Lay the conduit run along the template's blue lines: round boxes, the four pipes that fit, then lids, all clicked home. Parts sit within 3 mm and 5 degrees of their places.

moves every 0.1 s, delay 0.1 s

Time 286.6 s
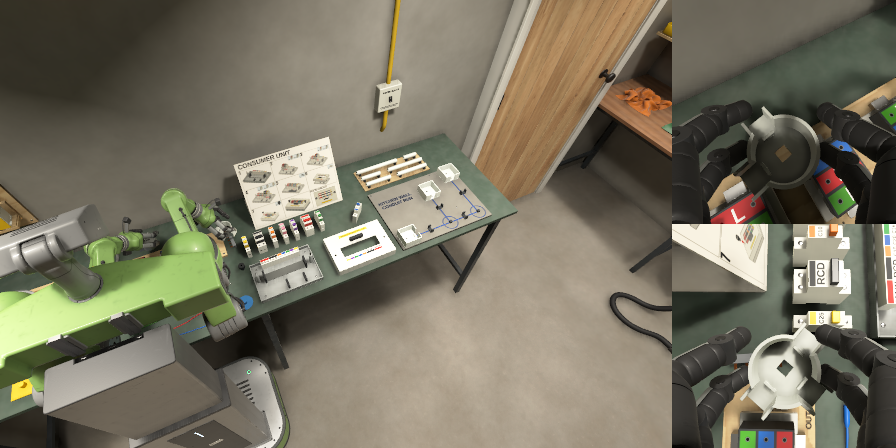C553 R386791469545587522544500410049t518467647i518533647m482535647r482466647e395759391 L308794455508573568599500489050t518533647i518467647m482465647r482536647e316776343

Rm500469491 L471493459499494500500r500486498
L476494465499495500500m500514497
Rr500529491 L483495475499496500500
L489497485499497501500m500515497r500485497
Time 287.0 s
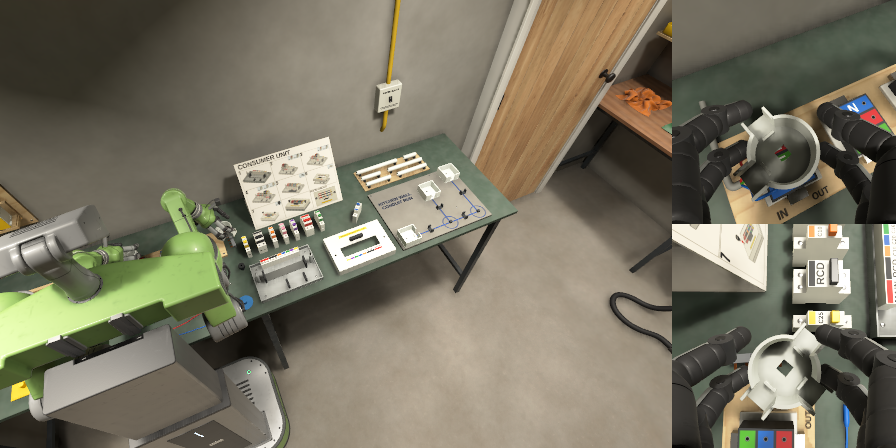C553 R386791468545587522544500410049t518467647i518533647m482535647r482466647e395759391 L297791438502573568600500497050t518533647i518467647m482465647r482535647e318776330

Rm500468490r500530491 L495499493
Lm500515497r500484497
Lm500516497
Lr500483497
Rm500467490r500531491
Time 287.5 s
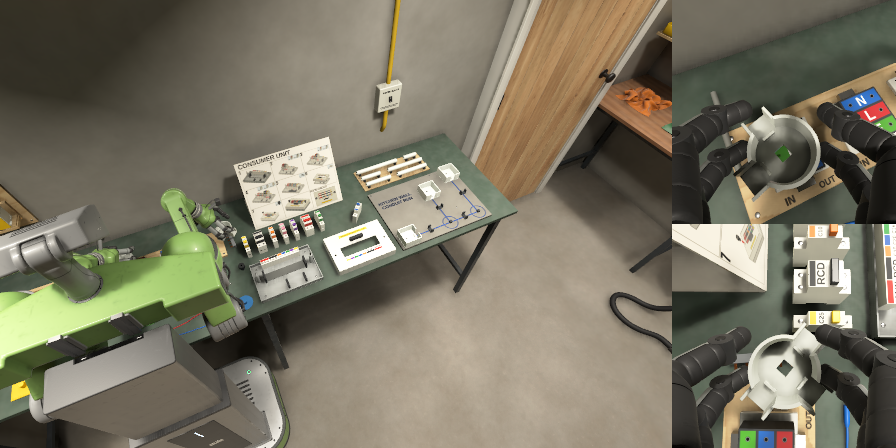C553 R386791468545587522544500410049t518467647i518533647m482535647r482466647e395759391 L295790436500574567600501499050t518533647i518467647m482465647r482535647e319775327

Lm500517497
R500496499 L501496499r500482496
R500489499 L501489499
R500489499m500466489 L500489499m500518497r500481496
R501495499r500532490 L500495499
Lm500519496r500481496
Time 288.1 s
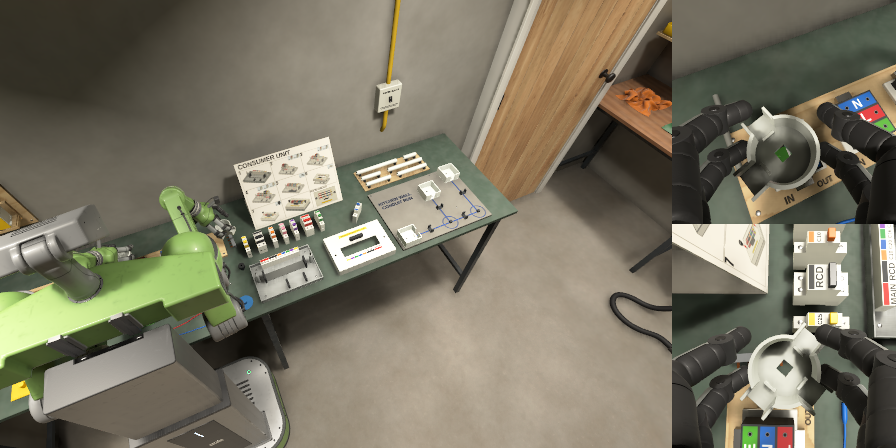C553 R385788468545587522544500410049t518467647i518533647m482535647r482466647e395757391 L295787436501574567600501499050t518533647i518467647m482465647r482535647e318774328

Lr500480496
hold
Rm500465489 Lm500520496
Rr500533490 Lr500479496
Rm500465488 Lm500521496
Lm500521495r500479495
hold
Rm500464488 Lm500522495r500478495
Rr500534489
hold
Lm500523495
Lr500477495
Rm500464487r500535489 Lm500524494r500477494
Rm500463487
Lr500476494 B498500500
Lm500525494 B489500500
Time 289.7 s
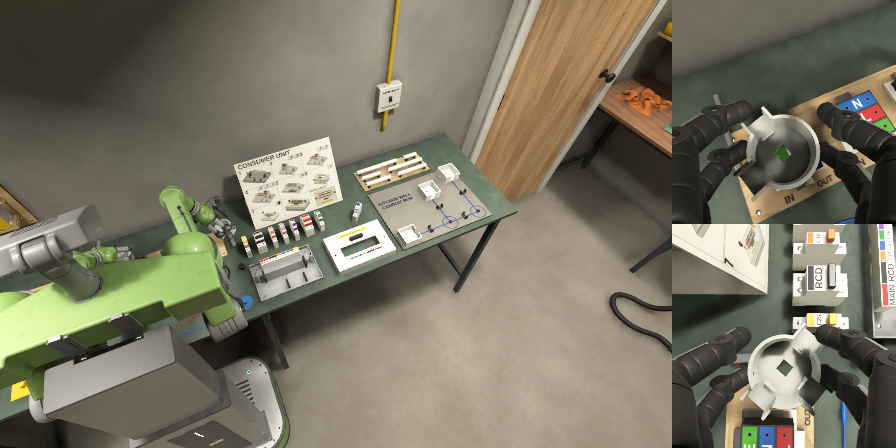C553 R386788468545587522544500410049t518467647i518533647m482534647r482466647e395757392 L295787436500574567600501499050t518533647i518467647m482465647r482535647e318774328

Rr500535488 B474500500
Rr500536488 Lr500475494 B458500500
Lm500526494 B448500500
Rm500462487 Lm500526493r500475493 B445500500
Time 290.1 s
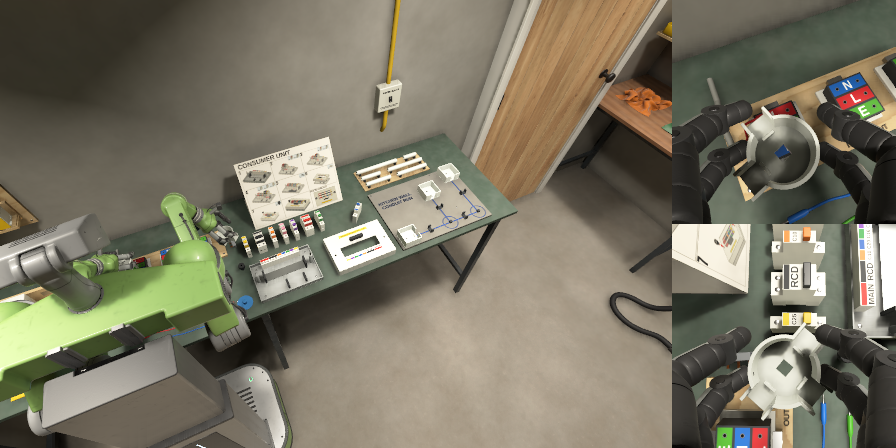C553 R390788458545587522544499410049t518467647i518533647m482534647r482466647e399757382 L299788425501574567600500499050t518533647i518467647m482465647r482535647e323774319

B448499500
Rm500462486 Lm500527493r500474493 B457499500
Rr500537488 B471500500
B488500500
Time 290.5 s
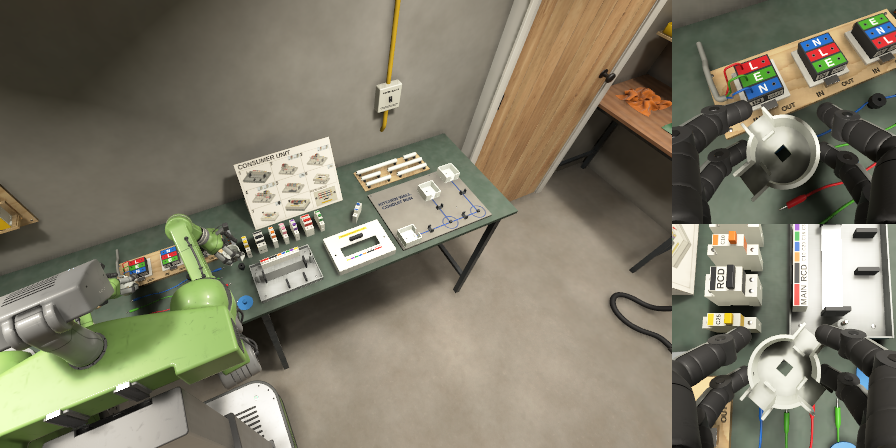C553 R400787436544587523544501410049t518467647i518533647m482534647r482466647e408757362 L309786403500574568600501499050t518533647i518467647m482465647r482535647e332774299

B498498500
Rr500537487 Lm500528493r500473493 B502495500
B501491500
Lm500528492r500473492 B499487500
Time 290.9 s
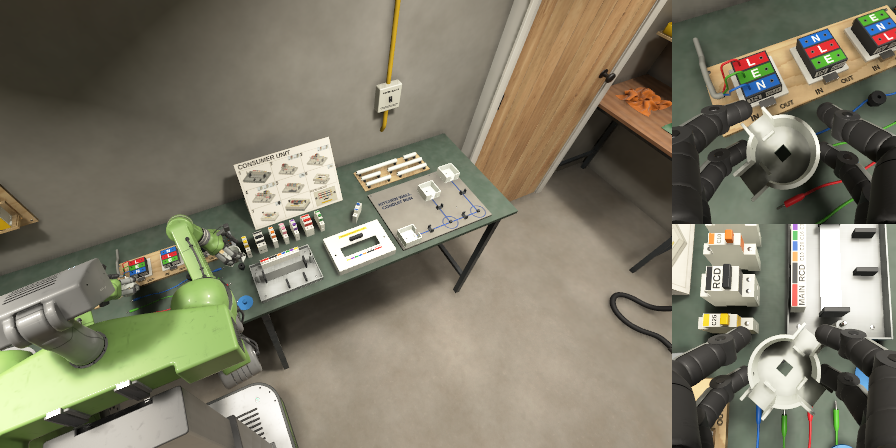C553 R400788438545587522544500410049t518467647i518533647m482534647r482466647e410757360 L309788405501574567600500499050t518533647i518467647m482465647r482535647e333774297

Rr500538487 Lm500529492 B498483500
Lr500472492 B498479500
B498475501
B499472501
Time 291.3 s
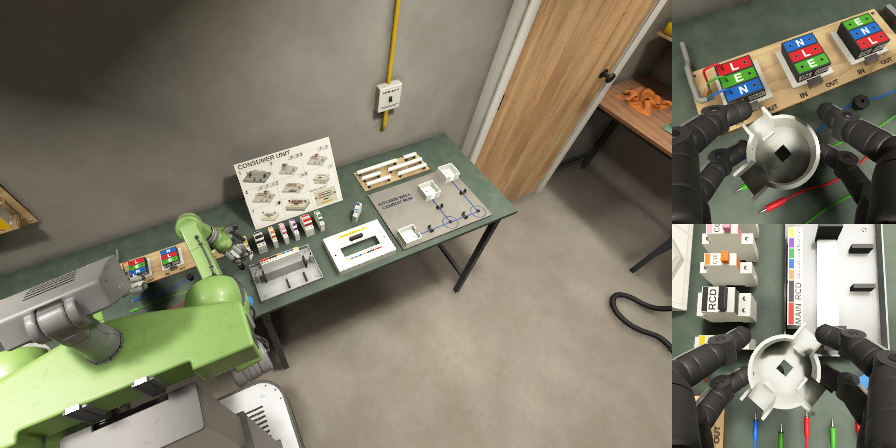C553 R409787439545587522544500410049t518467647i518533647m482534647r482466647e417757362 L318787406501574567600501499050t518533647i518467647m482465647r482535647e340774299

Lm500530492 B499468501
Lm500530491r500471492 B499464500
B498461500
Lm500531491 B498458501
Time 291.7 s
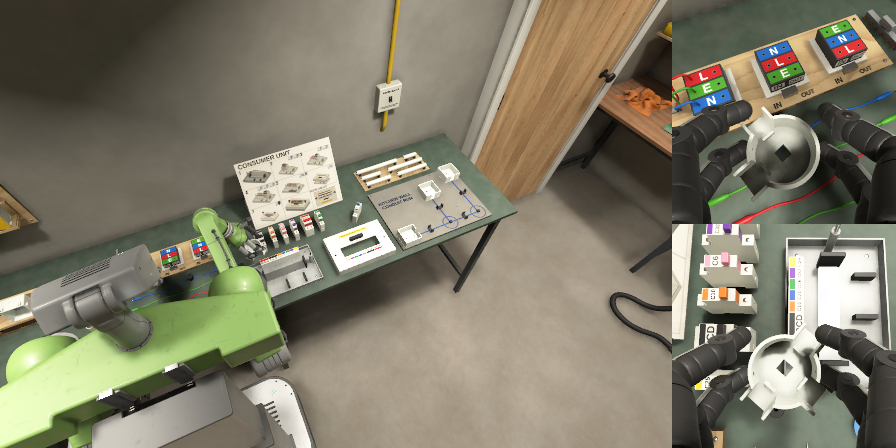C553 R421788445545587522544500410049t518467647i518533647m482534647r482466647e429757368 L330787412501574567600500499050t518533647i518467647m482465647r482535647e353774304

B498455501
Lr500470491 B498451501
Rr500538486 B498449500
Lm500532490 B497446501
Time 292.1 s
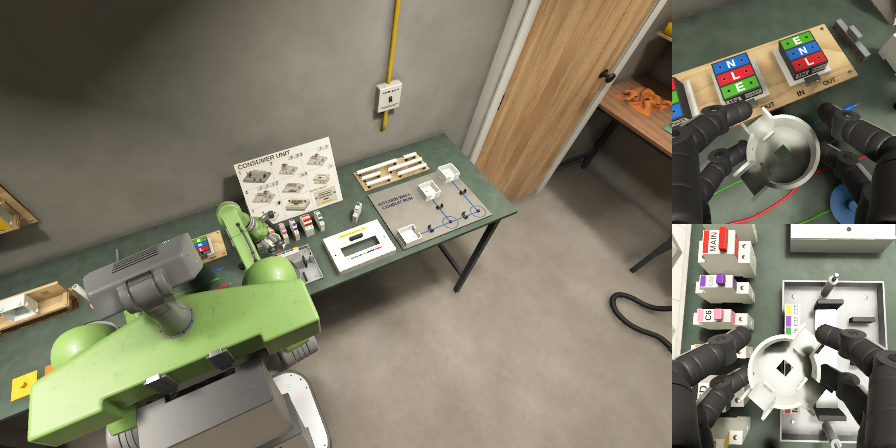C553 R440788452545587522545500411049t518467647i518533647m482534647r482466647e447757375 L349787419500574567600500499050t518533647i518467647m482465647r482535647e371774311

B497443501
Lr500469491 B497441501
B498439501
Lm500533490 B497437501
